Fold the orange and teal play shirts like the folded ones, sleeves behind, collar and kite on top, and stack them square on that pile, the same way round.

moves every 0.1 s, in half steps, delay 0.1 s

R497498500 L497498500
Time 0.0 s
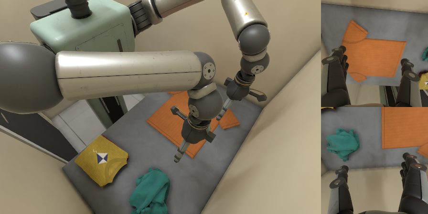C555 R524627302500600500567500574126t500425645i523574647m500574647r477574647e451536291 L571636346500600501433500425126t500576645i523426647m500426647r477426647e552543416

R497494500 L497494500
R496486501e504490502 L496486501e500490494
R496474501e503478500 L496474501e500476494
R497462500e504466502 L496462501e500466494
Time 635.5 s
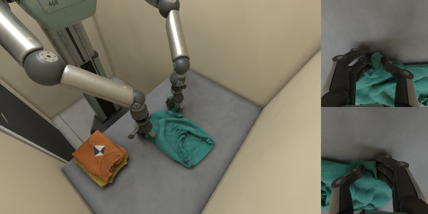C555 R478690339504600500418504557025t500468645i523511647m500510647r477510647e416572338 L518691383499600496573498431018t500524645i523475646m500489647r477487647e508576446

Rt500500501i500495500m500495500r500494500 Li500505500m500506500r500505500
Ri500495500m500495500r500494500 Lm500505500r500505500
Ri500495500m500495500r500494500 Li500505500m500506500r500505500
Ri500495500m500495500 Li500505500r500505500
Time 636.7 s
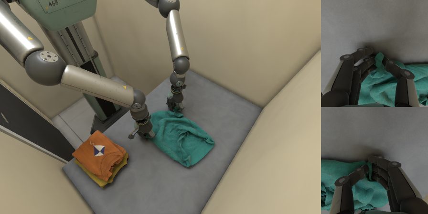C555 R478690339504600500418503557001t500479643i523495643m500498645r477494644e416573338 L518691383499600496573498431009t500526645i523488647m500499647r477499647e509576446

Rt500509497 Li500506500
Rm500494497 L497506503i500505500
Rt500509497 Li500506500
R493504504 Li500505500
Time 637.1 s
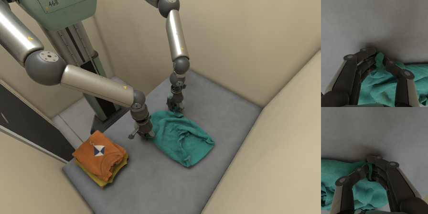C555 R478690339504600500418503557001t500480643i523493643m500498646r477494644e416573339 L518691383499600496573498431009t500526645i523494647m500499647r477499647e509576446

Lt500496499i500501499m500502499r500502499
R494506503 Lt500490497i500502498m500505497r500505497
Lt500485495i500504497m500508496r500507496
Lt500484495i500505497r500507497
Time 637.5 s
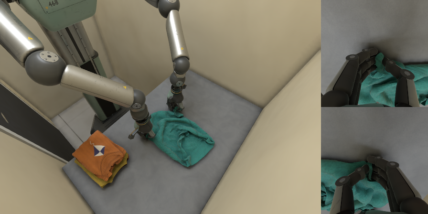C555 R478690339504600500418503557001t500480643i523493643m500499646r477493644e416573338 L518691383499600496573498431007t500525645i523498646m500500647r477501646e509577446

Lt500487496i500504498
hold
L496506504
Li500501500
hold
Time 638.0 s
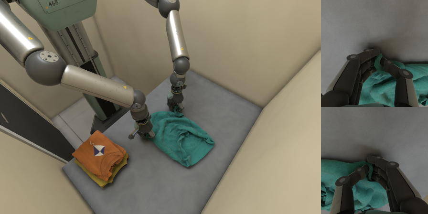C555 R478690339504600500418503557001t500480643i523493643m500499646r477493644e416573338 L518692383499600496573498431002t500520643i523503643m500500647r477506644e508577446

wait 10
R493494501500500500500 L498494504500500500500
R494484497500502497500 L500482503499500499500
R497474494499502496500 L504470502496500498500t500489496i500501500
R499466493497502494500 L504464499494500497500
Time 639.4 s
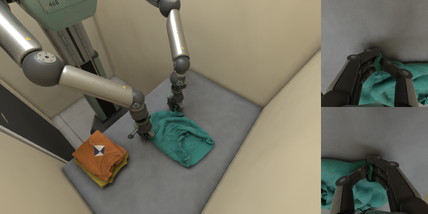C555 R478689339505600500418504557001t500481643i523493643m500499646r477493644e415572336 L518690383500600495573497431002t500519643i523503643m500499647r477506644e509576448

R499462493499504493500 L507462499494500497500
R499464493499504493500 L509462498493500498500
R503462489499502493500 L510462496492500497500
R503462489499502493500 L510460496492500497500
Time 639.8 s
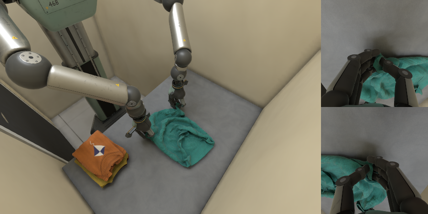C555 R479682337510599498420509559001t500481643i523493643m500499646r477493644e411567330 L520683383501600491572493431002t500518643i523504644m500499647r477506644e513572453

R504460486498504491500 L513458496492500497500
R504460486498504491500 L513458496493500495500
R505460485499502493500 L513458494493500495500
R505460485497504494500 L515456492494500497500
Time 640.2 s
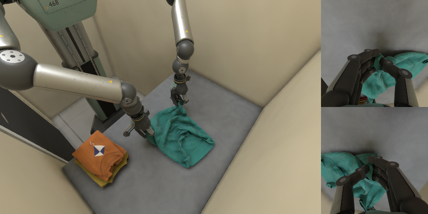C555 R480673334516599496422515561001t500481643i523493643m500499646r477493644e407562325 L523674381504599485572487432002t500518643i523504644m500499647r477506644e516568458

R508460485497504494500 L515458492494500497500
R509458483497504494500 L516458494494500497500
R508458482497504494500 L516458491493500495500
R508460482497504494500 L518458490493500495500
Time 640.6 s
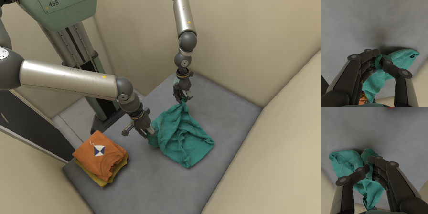C555 R482665331520598494424519562001t500481643i523493643m500499646r477493644e404557322 L527665379507598481572482433002t500518643i523504644m500499647r477506644e518564461

R509460481497502494500 L518460490496500496500
R511460482497502494500 L519458488496498496500
R511462479497504494500 L520460487494498497500
R511464479497504494500 L520462487494500497500
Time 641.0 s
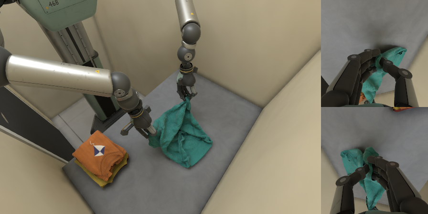C555 R485656326524597492426523564001t500481642i523493643m500499646r477493643e402553320 L532657377510597477571477434002t500518643i523504644m500499647r477506644e520560463

R511464479497504494500 L519464488494500497500
R512466481497504494500 L519466488496500496500
R511470482497502494500 L519466488496500496500
R509470481497502494500 L519468488494500497500
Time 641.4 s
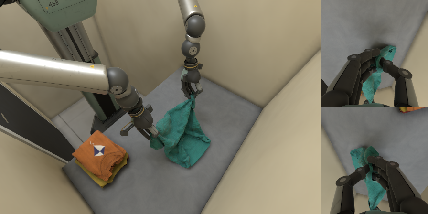C555 R488649322528596490430528565001t500481642i523493643m500500646r477493643e401549318 L537649374512596473571473435002t500518643i523504644m500499647r477506644e520556463

R509472481497504494500 L518472490494500497500
R509474483e508484503 L516472488496500496500
R509476486497502497500 L516474488496500496500
R508478488497502497500 L513478491
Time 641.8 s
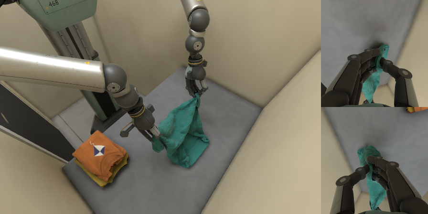C555 R491643317531594488432531566001t500481642i523493643m500500646r477493643e400546318 L541643371515594470570469436002t500518643i523504644m500499647r477506644e521554464

R503486492 L507488496
L499494499
hold
hold
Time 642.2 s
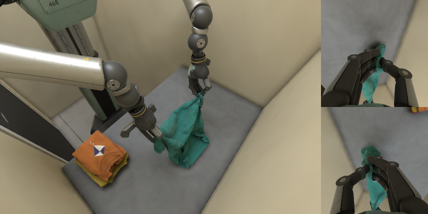C555 R493640315532594486433532567001t500481642i523493643m500500646r477493643e400544318 L544640369515594469570467436002t500518643i523504644m500499647r477506644e521553463

hold
hold
hold
L497498503
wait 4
R502486496500500497500 L504486499499500499500
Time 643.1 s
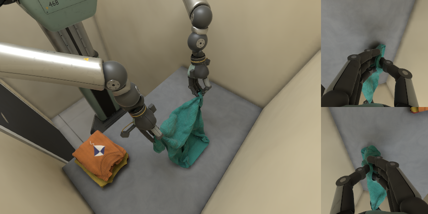C555 R492640315532594486433532567001t500481642i523493643m500500646r477493643e400544318 L544640369515594469570467436002t500518643i523504644m500499647r477506644e521553463

R506474489 L510474493
R508466485497500497500 L515466492499500499500
R509462486 L513462491497500497500
R511460485499500499500 L516460491
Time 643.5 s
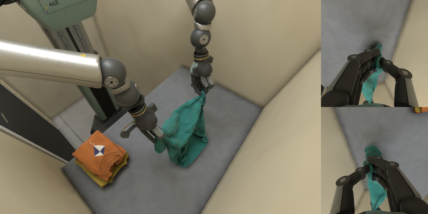C555 R494635313533593485433534566001t500481642i523493643m500500646r477493643e400543317 L546635368516593468570466437002t500518643i523504644m500499647r477506644e521551463

R511458482497500497500 L519458491497500497500
R511456479 L519456491e499476484
R511454479497500497500 L520454490497500497500e499474484
R512452481 L520450487
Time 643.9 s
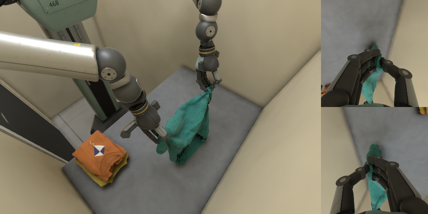C555 R497626309535592484434536566001t500481642i523493643m500500646r477493643e400538318 L551626365518592466569464437002t500518643i523504644m500499647r477506644e521547461

R512450478497502497500 L522450488497498497500
R512452478497502497500 L522450488497498497500
R514450479497500497500 L520450490497500497500
R514450479497500497500 L520448487497500497500
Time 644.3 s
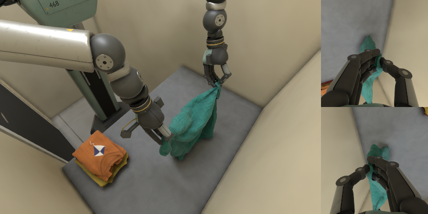C555 R501616304536591482435539566001t500481642i523493643m500500646r477493643e401534318 L557616363520591465569461438002t500518643i523504644m500499647r477506644e521541459

R515448478497500497500 L522450488497500497500
R512450478497500497500 L522450488497500497500
R512452478497500497500 L522450488497500497500
R511454479497500497500 L520450490497500497500
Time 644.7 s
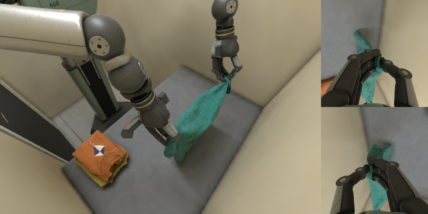C555 R504605299538590481436541565001t500481642i523493643m500500646r477493643e403529320 L562606360521590463568459439001t500518643i523504644m500499647r477506644e520537456

R512454481497500497500 L520452490497500497500
R511454482497500497500 L518454490497500497500
R509458483497500497500 L516458491497500497500
R508458482 L516460491
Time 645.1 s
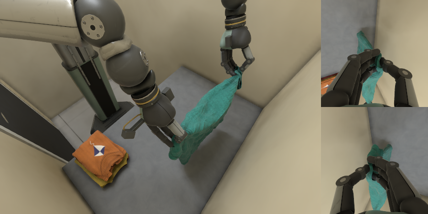C555 R508596294540589479436543564001t500481642i523493643m500500646r477493643e405525322 L567596357523589461567457440001t500518643i523504644m500499647r477506644e519532453

R509462483497500497500 L516462491497500497500
R508466485e519484518 L513466494
R505472487 L512470495
R502482496499500499500 L504482499499498499500
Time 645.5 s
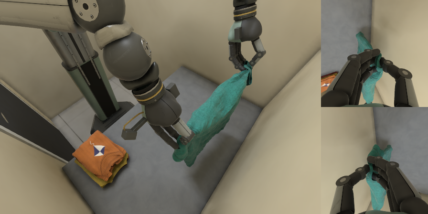C555 R510588290541588478437545563001t500481642i523493643m500500646r477493643e407521325 L571588355524588460566455440001t500518643i523504644m500499647r477506644e517528449

hold
hold
R496498501 L496498501
hold
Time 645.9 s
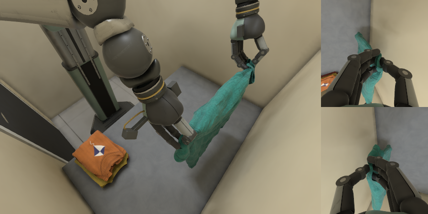C555 R511587290542588478437546563001t500481642i523493643m500500646r477493643e408520326 L572587354525588460567454441001t500518643i523504644m500499647r477506644e517526448

hold
hold
hold
hold
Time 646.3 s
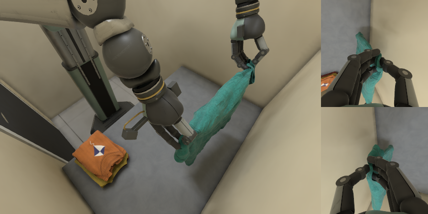C555 R511587290542588478437546563001t500481642i523493643m500500646r477493643e408520326 L572587354525588460567454441001t500518643i523504644m500499647r477506644e517526448

hold
hold
hold
hold
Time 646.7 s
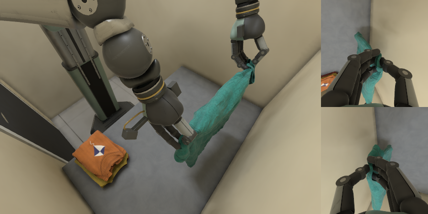C555 R511587290542588478437546563001t500481642i523493643m500500646r477493643e408520326 L572587354525588460567454441001t500518643i523504644m500499647r477506644e517526448

hold
hold
hold
hold
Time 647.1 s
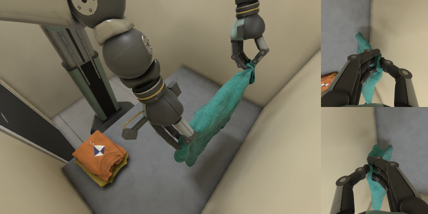C555 R511587290542588478437546563001t500481642i523493643m500500646r477493643e408520326 L572587354525588460567454441001t500518643i523504644m500499647r477506644e517526448

hold
hold
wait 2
R496500501 L496500501
R500508492 L502508493
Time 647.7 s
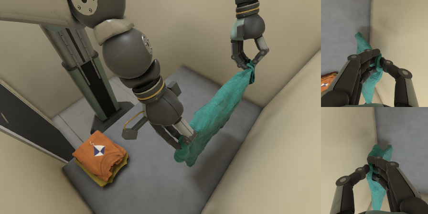C555 R511587290542588478437546563001t500481642i523493643m500500646r477493643e408520326 L572587354525588460567454441001t500518643i523504644m500499647r477506644e517526448

R502518482500502497500 L506518486497500500500
R504524478499502496500 L511524482496500498500
R503526476497500497500 L511526482
R501526480497500497500 L506526483497500497500
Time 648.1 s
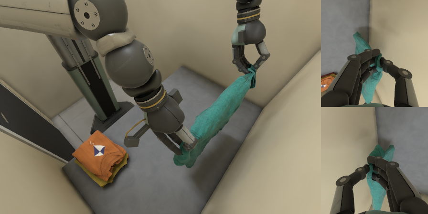C555 R512591286543587477439547564001t500481642i523493643m500500646r477493643e409523326 L574591352525588459567453442001t500518643i523504644m500499647r477506644e516528445

R499526482499500496500 L503528489497500497500
R498528486499500496500 L503528492494500497500
R498530489496500496500 L502530493
R495530491496500496500 L500532497496500498500
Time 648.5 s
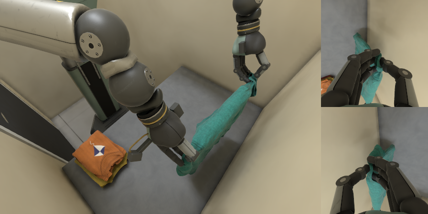C555 R513597282545586476439549563001t500481642i523493643m500500646r477493643e410527325 L576597348526586457566451443001t500518643i523504644m500499647r477506644e515532442

R495532494 L497532497
R493536501 L494536505500500500500i500501500
R491534508503502503500 L488534508504500502500
R482536513504502504500 L482534516506500503500
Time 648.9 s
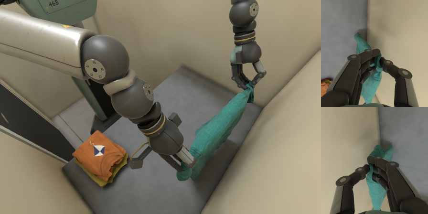C555 R513604280546585475440551562001t500481642i523493643m500500646r477493643e409531324 L576605347527585455565450443001t500518643i523504644m500499647r477506644e515537442

R479534519503500506500 L478534520506500503500
R473536521503500506500 L475536526506500503500
R470536527504500507500 L472536526506500503500
R469536525504500507500 L470536527506500503500
